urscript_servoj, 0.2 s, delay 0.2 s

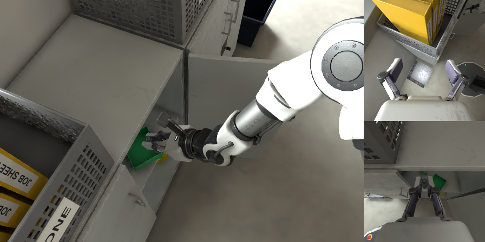R joints 134 31 120 156 -36 -19, 619 -339 871, 80 17 -57, 21 -98 0, 12. L joints 169 12 94 27 -49 102, 589 222 1222, 48 -48 -73, -81 -56 -16, 96. Torso joints 566. Camera 382 -147 1540, 27 -38 -89, -84 -55 -2
servoj([2.3395, 0.5452, 2.0936, 2.7200, -0.6352, -0.3274]) # right
rq_move(223) # right
servoj([2.9477, 0.2057, 1.6336, 0.4731, -0.8504, 1.7886]) # left
rq_move(0) # left
set_torso([0.566])

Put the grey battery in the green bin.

servoj([2.3323, 0.5446, 2.0904, 2.7140, -0.6404, -0.3225]) # right
rq_move(234) # right
servoj([2.9474, 0.2082, 1.6403, 0.4733, -0.8436, 1.7846]) # left
set_torso([0.523])
